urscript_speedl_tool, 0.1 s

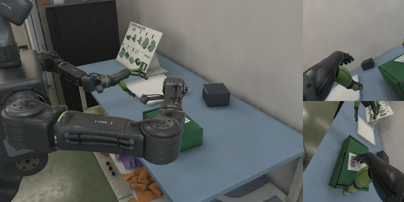R 52 578 853, 13 99 -8, -16 10 98, 96, tips 15 -12 123, 21 106 124, 5 108 126, -13 107 121, -28 104 102. L -76 521 1099, 75 64 16, -59 76 -27, 83, tips 14 2 125, 21 -96 126, 4 -96 125, -12 -96 121, -27 -95 107. Base. Camera 1437, -2 48 88, 100 3 0

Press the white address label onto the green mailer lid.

speedl(in_tool([0.013, 0.000, 0.067, 0.00, 0.00, 0.00]), a=5) # right
rq_move(1) # right
set_thumb([0.000, 0.000, 0.000]) # right
set_index([0.000, 0.000, 0.000]) # right
set_middle([0.000, 0.000, 0.000]) # right
set_ring([0.000, 0.000, 0.000]) # right
set_little([0.000, 0.000, 0.000]) # right
speedl(in_tool([0.005, 0.000, -0.002, 0.00, 0.00, 0.00]), a=5) # left
rq_move(35) # left
set_thumb([0.000, 0.000, 0.000]) # left
set_index([0.000, 0.000, 0.000]) # left
set_middle([0.000, 0.000, 0.000]) # left
set_ring([0.000, 0.000, 0.000]) # left
set_little([0.000, 0.000, 0.000]) # left
set_base([0.000, 0.000, 0.00])
